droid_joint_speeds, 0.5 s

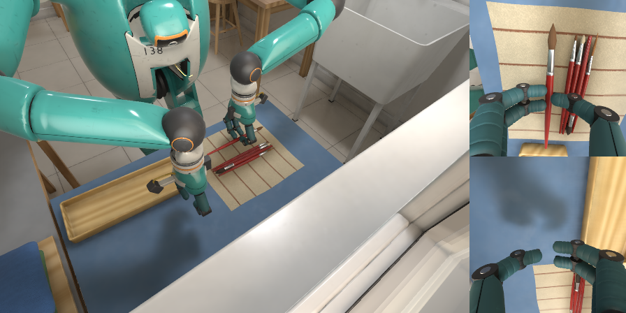R joints 78 44 -75 88 -99 80 60, 489 -133 67, 0 0 -100, -100 0 0, 14, tips 0 -16 129, 12 15 130, -12 15 130. L joints 74 44 -81 112 -109 79 85, 364 86 34, 1 0 -100, 100 1 1, 5, tips 0 13 130, 12 -9 131, -12 -9 130. Torso joints 484. Base. Camera 775 -249 615, -49 38 -78, 57 82 5

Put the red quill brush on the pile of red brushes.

[0.00, 0.00, 0.00, 0.00, 0.00, 0.00, 0.00, 0.89, 0.000, 0.000, 0.000, 0.000, 0.000, 0.000, 0.000, 0.000, 0.000, 0.02, -0.03, 0.02, -0.19, 0.05, -0.03, -0.19, 1.00, 0.000, 0.000, 0.000, 0.000, 0.000, 0.000, 0.000, 0.000, 0.000, 0.000, 0.000, 0.000, 0.000]
